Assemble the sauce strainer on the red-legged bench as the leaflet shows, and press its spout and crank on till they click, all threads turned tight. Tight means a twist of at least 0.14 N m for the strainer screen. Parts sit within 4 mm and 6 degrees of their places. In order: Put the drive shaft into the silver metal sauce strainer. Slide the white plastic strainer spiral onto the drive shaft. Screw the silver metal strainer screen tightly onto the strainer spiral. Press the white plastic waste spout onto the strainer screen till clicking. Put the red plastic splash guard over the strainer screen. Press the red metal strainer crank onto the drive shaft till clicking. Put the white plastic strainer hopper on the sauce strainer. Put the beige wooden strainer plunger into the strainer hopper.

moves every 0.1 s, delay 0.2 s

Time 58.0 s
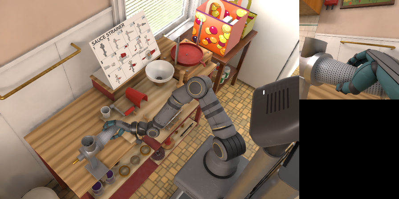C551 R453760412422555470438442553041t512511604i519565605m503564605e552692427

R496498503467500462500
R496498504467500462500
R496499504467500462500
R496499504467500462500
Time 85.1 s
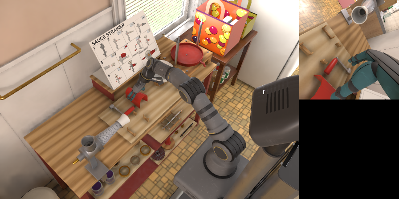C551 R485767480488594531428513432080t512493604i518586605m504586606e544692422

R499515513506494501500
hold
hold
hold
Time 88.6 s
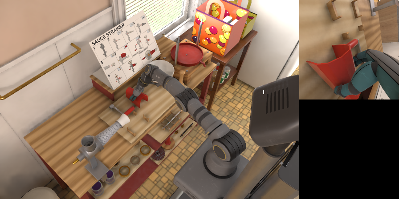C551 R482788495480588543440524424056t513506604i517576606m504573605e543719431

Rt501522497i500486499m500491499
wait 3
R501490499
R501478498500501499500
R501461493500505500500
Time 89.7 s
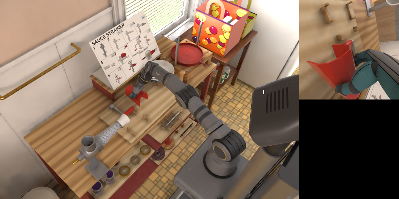C551 R482780494482588544437524426052t512508605i518574605m504572605e542710429

R504455479499514500500
R503471487
R501484493
hold
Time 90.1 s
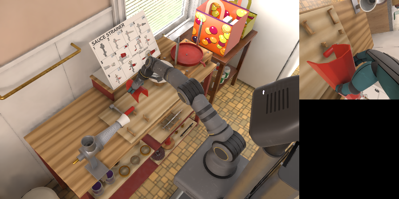C551 R483763487489588547426524437052t512508605i518574605m504572605e543690419

hold
hold
hold
B501503500
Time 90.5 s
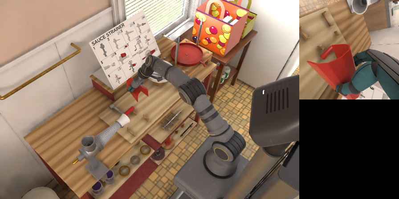C551 R484759485491588547423524441052t512508605i518574605m504572605e543687416

B506513500
B512528500
Rt503522497 B518542500
B522552500
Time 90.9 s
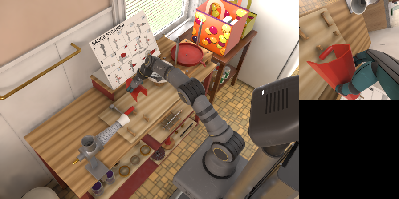C551 R481759484491588547423523441052t512508605i518574605m504572605e541687416

B525557500
B525557500
B523552500
R501499500500501500500 B518544500
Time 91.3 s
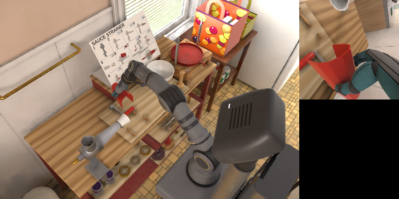C551 R460759474491588547423524440052t513508605i518574605m504572605e523687407

B513531500
B507516500
R503499501500500500500
Rt500522496m500493499
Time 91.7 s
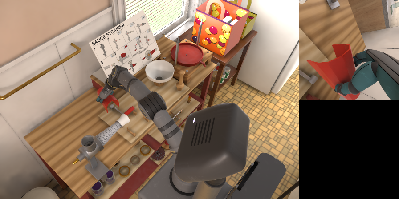C551 R444759467492588547423524441052t513508605i518574605m504572605e505687399

hold
hold
hold
hold
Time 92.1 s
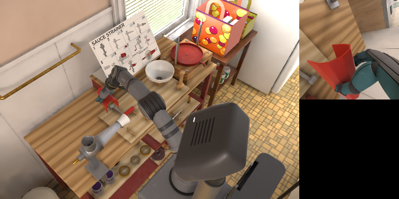C551 R445759467492588547423524441052t513509604i518575605m504572605e504687398

R491493500502502504500
R479485499504505509500
R464472497507509517500
R453462495510513522500
R448453494511518526500
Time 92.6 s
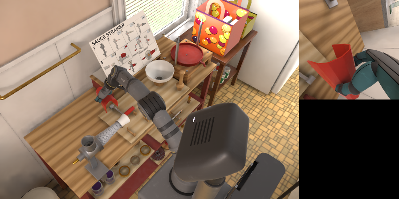C551 R443758467490587548421523442052t512509604i518575605m504572605e504686397

R448447493511522528500
R455444490509527528500
R465444488507531527500
R479450483503535523500
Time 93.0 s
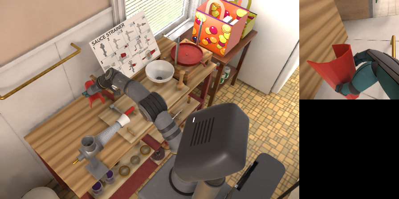C551 R428746466479578559410508457052t512509604i518575605m504572605e505681392

R492458480500537519500
R503471476496535513500e514479476
R512482474493532508500
R518492472491529504500
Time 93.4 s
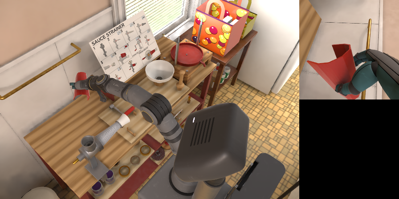C551 R419730462481569569402485488052t512509604i518575605m504572605e508674384

R526501464487529500500
R533508455484530497500
R539514446481529494500
R542518441479527491500
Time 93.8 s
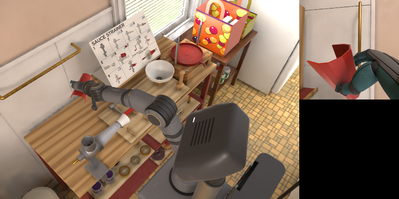C551 R423726454498574567405478521052t512509604i518575605m504572605e512669378

R543519438478523488500
R543519437478520486500
R542518436478517485500t502521497i499486500m500492499
R541518438478515485500
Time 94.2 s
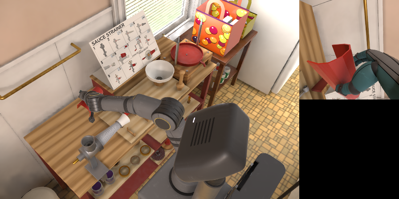C551 R436731438520585549414491550052t512509604i518575605m504572605e517665372

R534519447482511487500
R526520460486508490500
R515516476491505493500
hold
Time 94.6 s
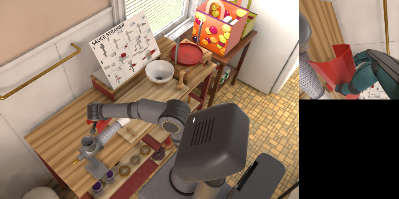C551 R449736418538589526423515562052t513509604i517575605m504572605e522662369

R503505496
hold
hold
hold
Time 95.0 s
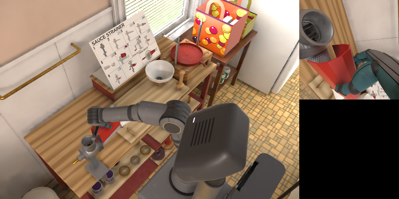C551 R452740412545588518427524564052t513509604i517575605m504572605e522662368

R500506502500500501500
R500514502
R500524502
R500532502499499501500
R500534501
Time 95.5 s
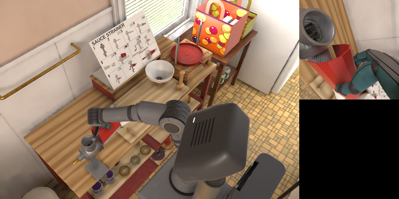C551 R453742412544588518427524564052t513509604i517575605m504572605e522662368

R501534501
R501528501
R501524501
R500519501
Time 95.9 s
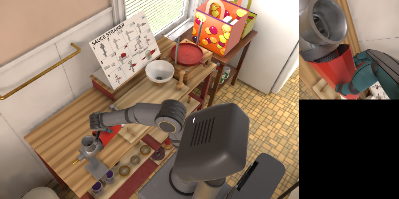C551 R452751412544588517426524563052t513509604i517575605m504572605e518664370

R500517500
R500512500
hold
hold
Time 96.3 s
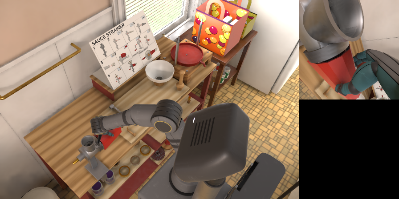C551 R452758412544588517426524563052t513509604i517575605m504572605e515665371

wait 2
Rt500511499i500493500m500496500
Rt501500500i501500500m500499500
Rt500499500i500501500m500501500
Rt500499500i500502500m500502500
Rt500499500i500502500m500502500
Rt500498500i500503500m500503500
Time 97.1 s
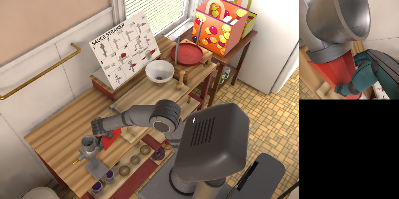C551 R452760412543588517426524563056t512506604i517577605m504574605e514666371

Rt500489500i500508500m500508500
Ri500508500m500508500
Ri500505500m500505500
Rt500498500i500499500
Ri500496500
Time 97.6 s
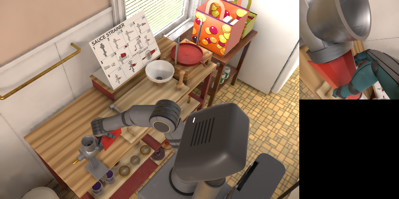C551 R453760412543588517426524563072t512498605i517585605m504581605e514666371

hold
hold
hold
R498488500500501500500
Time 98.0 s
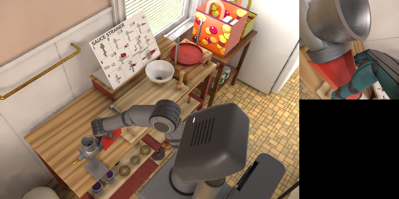C551 R452760412543588517426524563074t512496604i517582605m504582605e514666371

R496477502501503501500
R495468513502511503500
R497467527503521506500
R500472541504529509500
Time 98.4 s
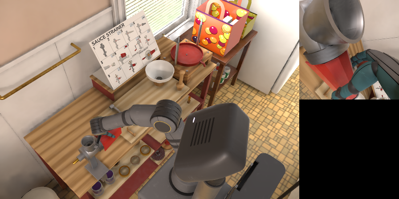C551 R452756412543588517427523564074t512496604i517582605m504582605e515665371

R503480549505535511500
R505488552505537512500
R507494554506538512500
R507499554506538512500
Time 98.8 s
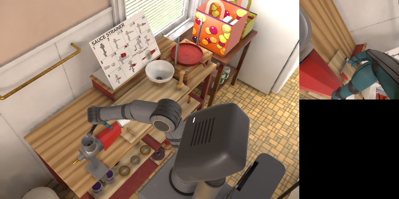C551 R451748423539592509446515583074t512496604i517582605m504582605e515665372

R507505554506538512500
R507513553506538512500
R507522553506539512500
R507533553506539512500
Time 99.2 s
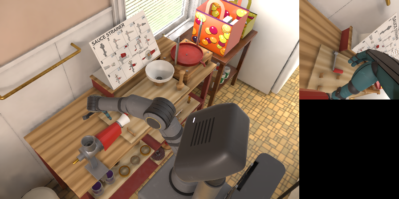C551 R453748438529596500481506598074t512496604i517582605m504582605e510669376

R507543553506538511500
R507551553506538512500
R508555553506538512500
R508557552506538512500
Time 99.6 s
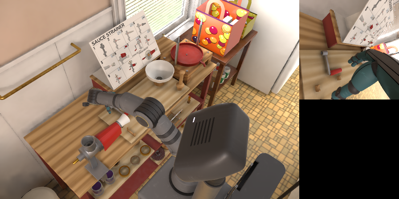C551 R454758453517598496520501598074t512496604i517582605m504582605e502678384

R507557549506536511500
R506554539505529509500
R504547526504520506500
R503533514
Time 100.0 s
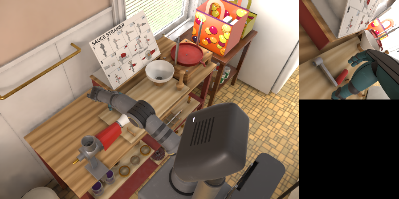C551 R456774469504600497556500583074t512496604i517582605m504582605e494695394

hold
hold
R501502501500500501500
hold
